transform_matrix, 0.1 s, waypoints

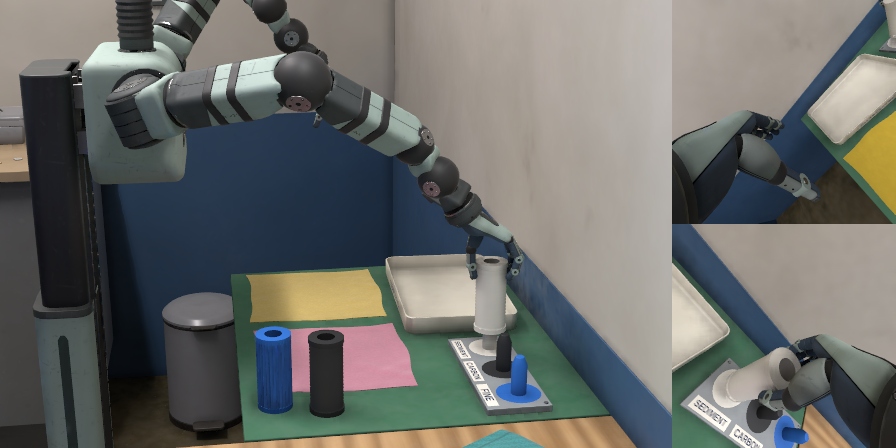R 651 -286 154, 1 -1 -100, 100 -1 1, 48, tips 13 10 105, 18 71 105, 3 69 105, -10 64 102. L 443 154 330, 0 0 -100, -100 0 0, 81, tips 13 10 103, 18 -89 104, 3 -89 105, -11 -90 102. Base. Camera 208 -1929 780, 10 95 -30, 99 -11 -1
right matrix: 0.008 1.000 0.007 0.651 1.000 -0.008 -0.007 -0.286 -0.006 0.007 -1.000 0.154; gripper: 0.048; thumb: 0.013 0.010 0.105; index: 0.018 0.071 0.105; middle: 0.003 0.069 0.105; ring: -0.010 0.064 0.102
left matrix: 0.000 -1.000 -0.002 0.443 -1.000 0.000 0.001 0.154 -0.001 0.002 -1.000 0.330; gripper: 0.081; thumb: 0.013 0.010 0.103; index: 0.018 -0.089 0.104; middle: 0.003 -0.089 0.105; ring: -0.011 -0.090 0.102
base: 0.000 0.000 0.000

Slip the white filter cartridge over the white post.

right matrix: 0.000 1.000 -0.001 0.651 1.000 0.000 0.000 -0.285 0.000 -0.001 -1.000 0.118; gripper: 0.033; thumb: 0.014 0.027 0.103; index: 0.017 0.059 0.104; middle: 0.003 0.064 0.104; ring: -0.010 0.065 0.102
left matrix: 0.000 -1.000 -0.001 0.442 -1.000 0.000 0.000 0.154 0.000 0.001 -1.000 0.330
base: 0.000 0.000 0.001
